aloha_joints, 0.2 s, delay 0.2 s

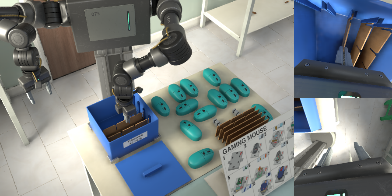R joints 133 50 -123 133 -73 21 -44, 399 -331 1105, 0 0 -100, 53 -85 0, 68. L joints 97 -3 -117 103 -61 1 125, 423 8 904, -1 0 -100, 94 35 -1, 2. Torso joints 783. Base. Camera 1390 -48 2078, -67 11 -73, 18 98 -2
[1.690, -0.047, -2.048, 1.805, -1.072, 0.019, 2.184, 0.02, 2.322, 0.866, -2.143, 2.316, -1.278, 0.359, -0.762, 0.62, 0.783, 0.000, 0.000, 0.000]

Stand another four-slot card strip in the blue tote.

[1.691, -0.047, -2.048, 1.805, -1.072, 0.019, 2.183, 0.12, 2.322, 0.867, -2.143, 2.317, -1.278, 0.359, -0.761, 0.62, 0.783, 0.000, 0.000, 0.000]
